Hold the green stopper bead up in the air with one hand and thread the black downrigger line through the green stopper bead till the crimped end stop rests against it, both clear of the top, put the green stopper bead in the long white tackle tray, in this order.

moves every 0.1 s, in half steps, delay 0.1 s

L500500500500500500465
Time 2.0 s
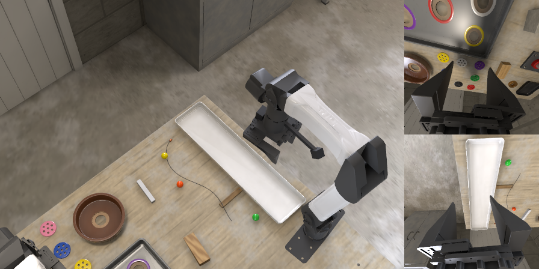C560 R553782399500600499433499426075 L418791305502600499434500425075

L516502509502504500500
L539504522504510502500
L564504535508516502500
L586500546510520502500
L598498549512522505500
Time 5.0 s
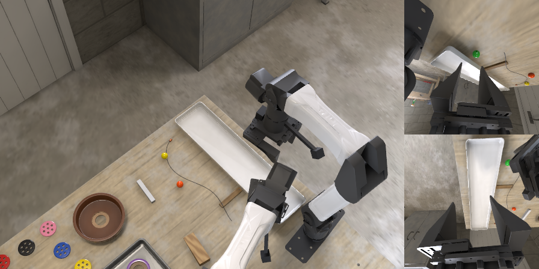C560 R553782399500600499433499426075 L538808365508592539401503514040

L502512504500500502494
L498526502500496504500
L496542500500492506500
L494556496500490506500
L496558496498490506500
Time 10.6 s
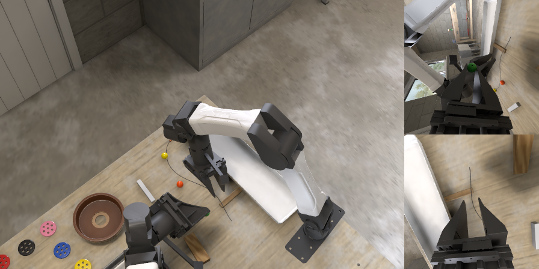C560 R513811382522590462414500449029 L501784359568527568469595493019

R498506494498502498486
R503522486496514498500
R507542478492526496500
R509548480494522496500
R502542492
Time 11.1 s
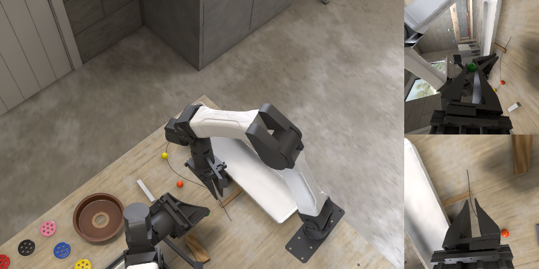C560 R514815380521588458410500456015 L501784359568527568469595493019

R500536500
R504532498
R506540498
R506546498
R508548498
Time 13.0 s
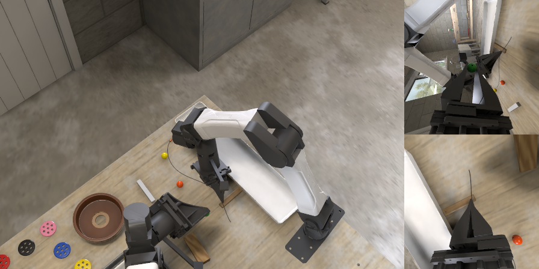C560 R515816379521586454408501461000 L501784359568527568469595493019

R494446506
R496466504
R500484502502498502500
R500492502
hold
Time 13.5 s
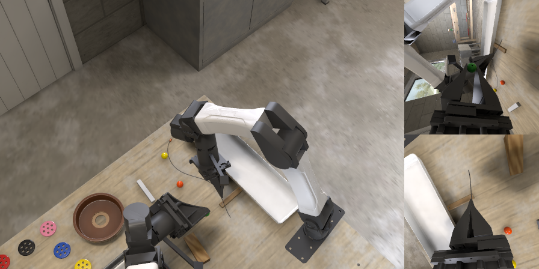C560 R515810380519587455408500461000 L501784359568527568469595493019

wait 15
R498472504497500516500
R498450508493502530500
R500436508490504538500
R502434506488504537500
R500438508488504539500
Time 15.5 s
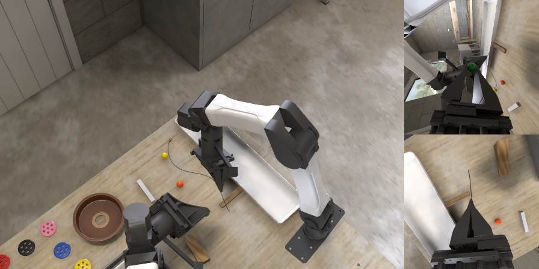C560 R514800382499587450410478463000 L501784359568527568469595493019

R496446510488504539500
R489458515488504539500
R483468519486504537500 L502492498
R479474525486504539500 L512494507504498500500
R475476529488504539500 L523494519508496500500
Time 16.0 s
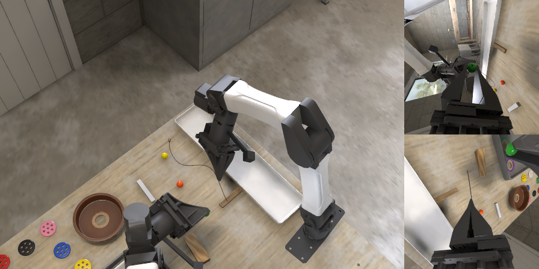C560 R511791385471576441420447470000 L502784359568527568469595493019

R470480531488504541500 L533496530508496502500
R470484531488506539500 L534504532506496502500
R470486531488506539500 L534508536504494502500
R475486529488504539500 L534506538504494502500
R484488509490502538500 L534500538506494502500
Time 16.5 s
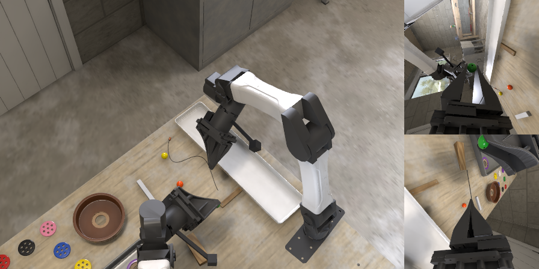C560 R505787391449558437439424479000 L509784365565525572468595497019

R494488492494502532500 L530496536508494502500
R499494488497500520500 L521496525506496502500
R500494494
R500492500502502506500
R500494500
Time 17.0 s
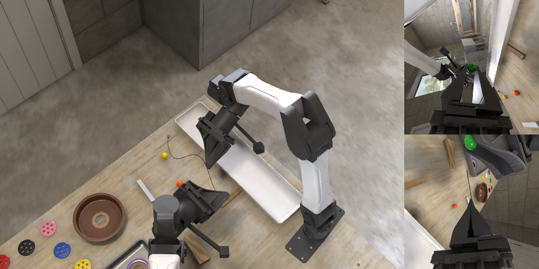C560 R504786390440547435452414482000 L514784370562523575466594499019

hold
hold
hold
hold
hold
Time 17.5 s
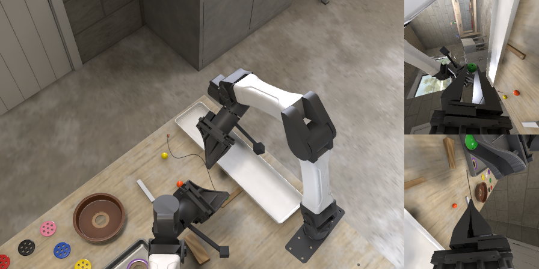C560 R504786390440547435453414482000 L514784370562523575466594499019

hold
hold
hold
hold
hold
hold
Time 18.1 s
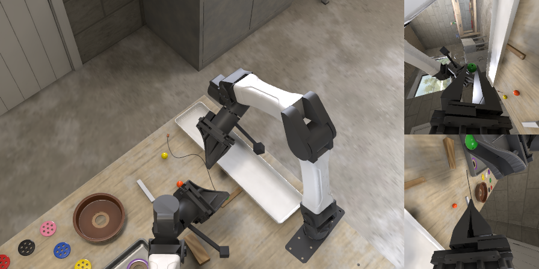C560 R504786390440547435453414482000 L514784370562523575466594499019

hold
hold
hold
hold
hold
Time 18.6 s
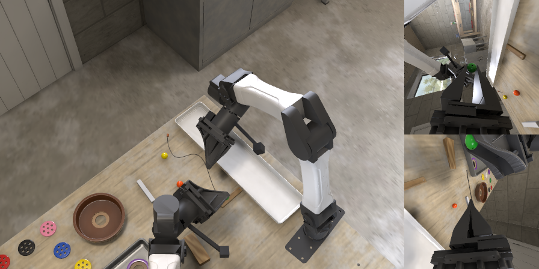C560 R504786390440547435453414482000 L514784370562523575466594499019

hold
hold
R510480493 L502502506496506500500
R523468489500500502500 L500502506492510498500
R529462485 L500502504492514498500
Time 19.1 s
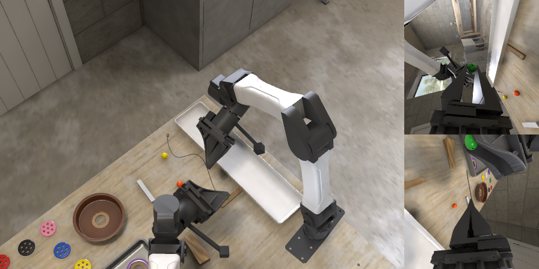C560 R505784390440547435453414482000 L514784370564525573467594498019

R529466487500500500500 L496504502492514498500
R520476491 L494504504494510498500
hold
hold
L498502502
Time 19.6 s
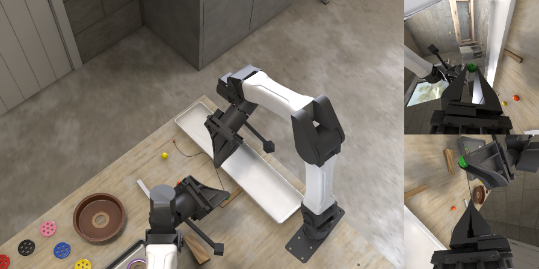C560 R509779388440546435453414482000 L514784370570526567468595496019

hold
hold
R504496500508496506500
R506496500511494511500
R504496500510494508500
hold
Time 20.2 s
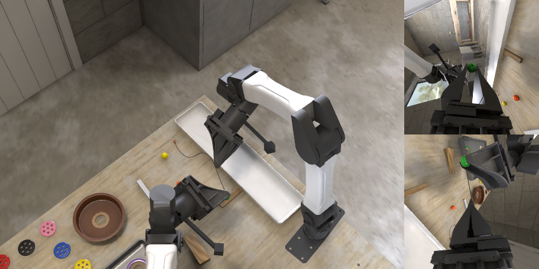C560 R510779388440546435457413478000 L514784370570526567468595496019

hold
R502494502504500502500
R502494500
R498496494502498502500
R496498492500496500500
R496498492
hold
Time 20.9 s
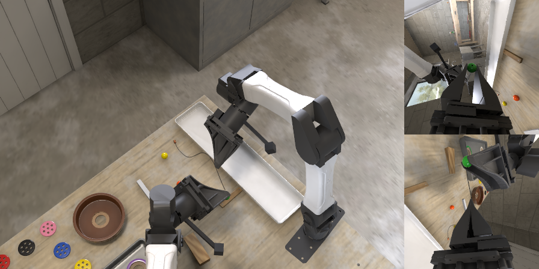C560 R509779387441546434457412477000 L514784370570526567468595496019

hold
hold
R496498494500496502500
R495498490
R493498490500496500500
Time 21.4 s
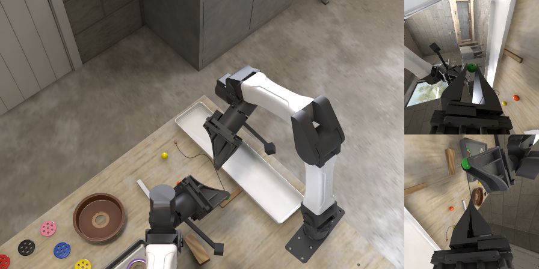C560 R509779386442546433458412476000 L514784370570526567468595496019

R494498492500496500500
R496498494
hold
hold
R502498496498506502500
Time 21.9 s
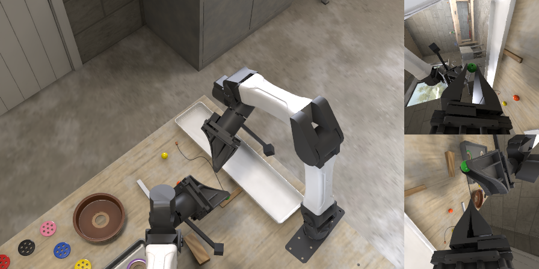C560 R509779384443546432458412476000 L514784370570526567468595496019

R506498492496514502500
R513496487496518502500
R515494489496518502500
R513496487494514502500
R511498483492508502500
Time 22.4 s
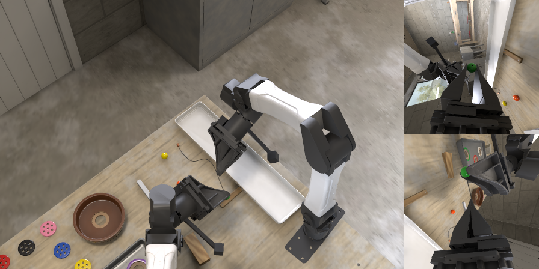C560 R511780383436544437456412483000 L514784370570526567468595496019

R509500480490502502500
R507500480492500502500
R505500480494500502500
R505498478494500500500
R503496482
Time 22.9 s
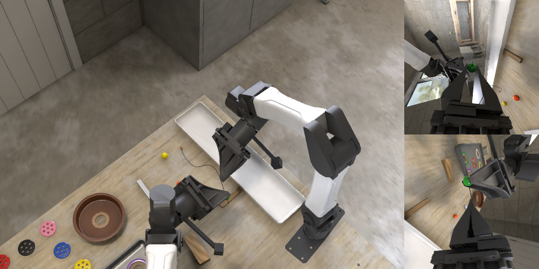C560 R513781378435541436455411489000 L514784370570526567468595496019

hold
hold
hold
hold
R498494496498500504518
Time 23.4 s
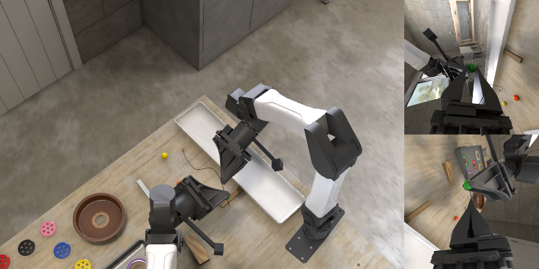C560 R513781377436541435454412489000 L514784370570526567468595496019

hold
hold
hold
hold
hold
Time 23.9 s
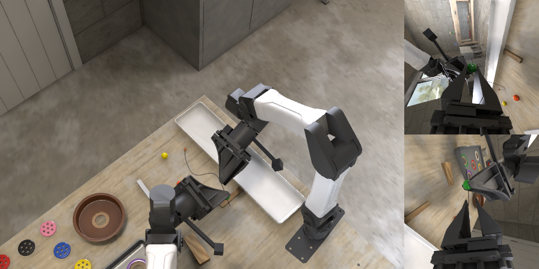C560 R513781377436540435455411490018 L514784370570526567468595496019

R506494502500500502504
R515488515
R521484517502506502500
R519488511508516500500
R518492493514522499500
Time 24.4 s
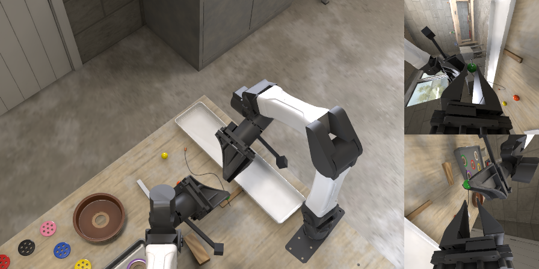C560 R516779379434540437455411491022 L514784370570526567468595496019

R517494477518528499500
R513496471520532499500
R514496469520532499500
R512500467518532497500
R508504464518532497500
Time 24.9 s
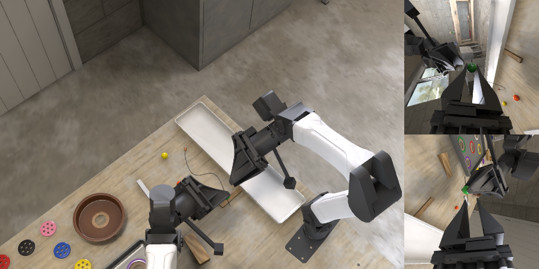C560 R519777374421548462453412488022 L514784370570526567468595496019

R504508464518532497500
R502508464518534497500
R500508464516534497500
R500506468516534499500
R501506478514526501500
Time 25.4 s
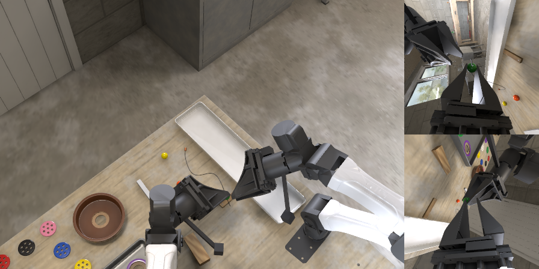C560 R519777364415553495448415488022 L514784370570526567468595496019

hold
R500502498
hold
hold
R498514502500502498500
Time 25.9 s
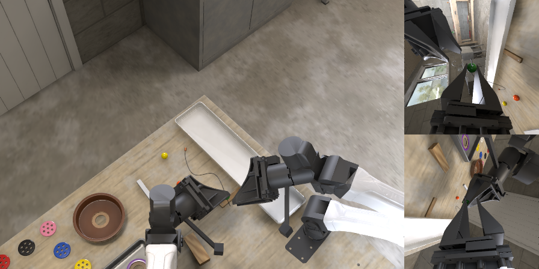C560 R520777362415552501448415488022 L514784370570526567468595496019

R498526504500504496500
R498534504498504496500
R498532504
R494528504500502498500
R488526501
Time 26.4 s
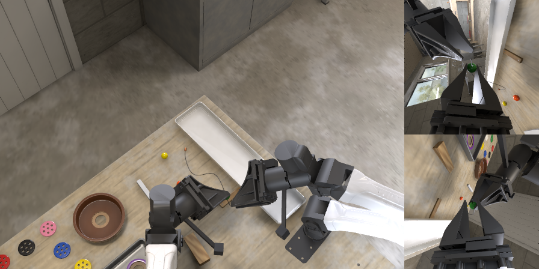C560 R519783363416554502446417490022 L514784370570526567468595496019

R480524503
R478522501498500498500
R484516499
hold
hold
